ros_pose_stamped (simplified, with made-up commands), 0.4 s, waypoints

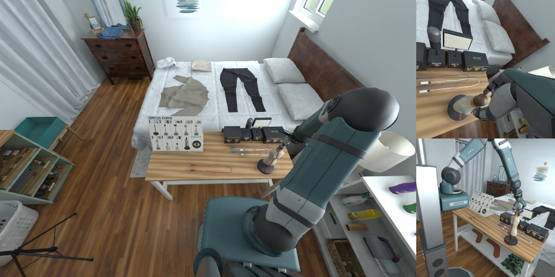R 514 -211 301, -14 22 -97, 77 -59 -24, 23, tips 15 21 124, 14 74 126, 6 43 74. Base. Head 7 55. Camera 12 182 1019, 58 7 -81, 12 -99 0
pose: {position: {x: 0.5144, y: -0.2107, z: 0.3006}, orientation: {x: -0.892, y: -0.434, z: 0.015, w: 0.128}}
gripper: {position: 0.0230}
thumb: {thumb_x: 0.0148, thumb_y: 0.0207, thumb_z: 0.1243}
index: {index_x: 0.0141, index_y: 0.0742, index_z: 0.1256}
middle: {middle_x: 0.0064, middle_y: 0.0431, middle_z: 0.0744}
base: {forward: 0.0000, left: 0.0000, turn_left: 0.000}
head: {pan: 0.122, tilt: 0.952}

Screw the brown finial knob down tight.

pose: {position: {x: 0.5140, y: -0.2093, z: 0.3020}, orientation: {x: -0.852, y: -0.523, z: -0.001, w: -0.002}}
gripper: {position: 0.0231}
thumb: {thumb_x: 0.0149, thumb_y: 0.0204, thumb_z: 0.1244}
index: {index_x: 0.0146, index_y: 0.0728, index_z: 0.1256}
middle: {middle_x: 0.0063, middle_y: 0.0431, middle_z: 0.0746}
base: {forward: -0.0001, left: 0.0000, turn_left: 0.000}
